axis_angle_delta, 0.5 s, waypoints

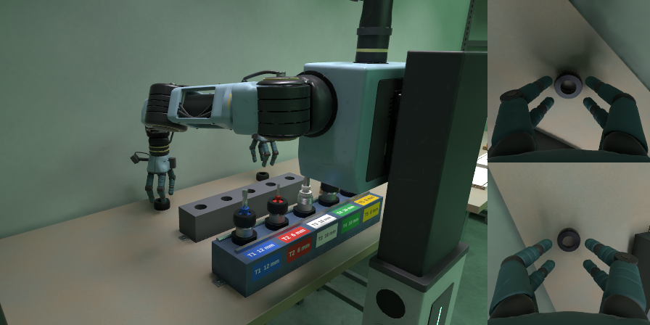R 590 -242 78, 0 0 -100, -98 18 0, 46, tips 19 -31 131, 19 31 131, -19 31 131, -19 -30 131. L 606 185 44, 0 0 -100, 64 -77 0, 47, tips 19 31 131, 19 -31 132, -19 -32 131, -19 31 131. Base. Camera -342 689 490, 71 -63 -31, -66 -75 2

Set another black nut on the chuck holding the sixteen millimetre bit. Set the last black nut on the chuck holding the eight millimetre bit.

right position: 0.0 0.0 -5.9; rotation: -0.50 -0.70 -0.51 0.1; gripper: 1.5; thumb: 0.0 1.2 -0.2; index: 0.0 -1.5 -0.3; middle: 0.0 -1.5 -0.3; ring: 0.0 1.5 -0.3
left position: 0.0 0.1 -2.4; rotation: 0.05 0.29 -0.96 0.5; gripper: 1.9; thumb: 0.0 -1.2 -0.2; index: 0.0 1.8 -0.4; middle: 0.0 1.7 -0.4; ring: 0.0 -1.8 -0.4
base: 0.0 0.0 0.0
